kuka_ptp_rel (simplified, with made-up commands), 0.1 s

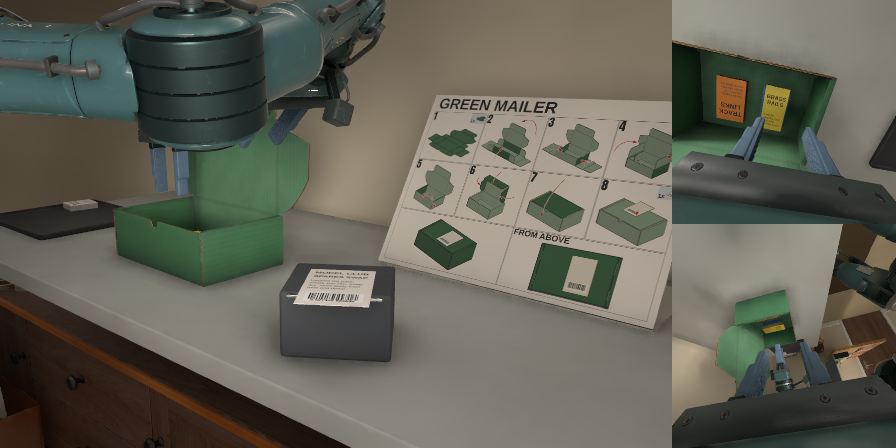R joints 81 64 -68 92 127 -82 -61, 471 -238 1084, -1 71 -70, -100 -1 1, 44. L joints 98 19 -100 79 99 -83 59, 520 61 975, 0 -2 -100, 0 100 -2, 53. Torso joints 398. Base. Camera -47 -865 1159, 70 67 -23, 69 -72 0

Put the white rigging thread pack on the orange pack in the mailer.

R: PTP_REL {A1 -0.17, A2 0.04, A3 -0.04, A4 -0.01, A5 -0.01, A6 0.11, A7 -0.18}
L: PTP_REL {A1 0.09, A2 4.34, A3 0.02, A4 2.81, A5 -0.57, A6 -0.18, A7 -1.67}
SET_torso({t1 1.2})
